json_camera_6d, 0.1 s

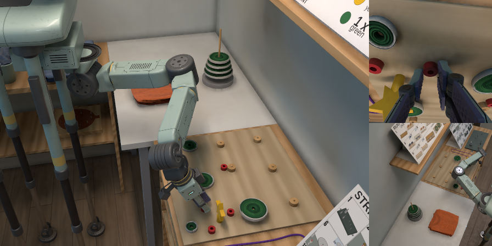R 58 241 1166, 43 63 64, -30 -57 76, 21. Base. Camera 1728, 0 -80 -60
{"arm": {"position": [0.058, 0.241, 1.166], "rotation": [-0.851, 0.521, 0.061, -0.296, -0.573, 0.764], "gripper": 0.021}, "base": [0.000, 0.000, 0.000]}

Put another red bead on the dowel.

{"arm": {"position": [0.058, 0.233, 1.161], "rotation": [-0.851, 0.521, 0.061, -0.296, -0.572, 0.765], "gripper": 0.013}, "base": [0.000, 0.000, 0.000]}
